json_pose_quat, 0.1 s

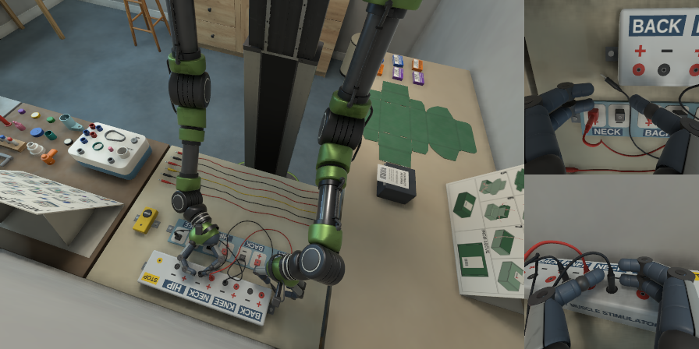R 595 -38 70, 97 25 -7, 25 -97 3, 17, tips 0 -18 130, 12 17 131, -12 17 131. L 556 184 54, 20 3 -98, -10 -99 -5, 44, tips 0 31 130, 12 -30 131, -12 -30 131. Base. Camera 664 124 810, -52 -10 -85, -28 96 6
{"right": {"position": [0.595, -0.038, 0.070], "rotation": [0.074, -0.723, -0.104, -0.679], "gripper": 0.017, "thumb": [0.000, -0.018, 0.130], "index": [0.012, 0.017, 0.131], "middle": [-0.012, 0.017, 0.131]}, "left": {"position": [0.556, 0.184, 0.054], "rotation": [0.021, -0.994, 0.050, -0.098], "gripper": 0.044, "thumb": [0.000, 0.031, 0.130], "index": [0.012, -0.030, 0.131], "middle": [-0.012, -0.030, 0.131]}, "base": [0.000, 0.000, 0.000]}

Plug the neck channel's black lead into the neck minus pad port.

{"right": {"index": [0.012, 0.017, 0.130]}, "left": {"position": [0.555, 0.185, 0.047], "rotation": [0.032, -0.996, 0.048, -0.069]}}
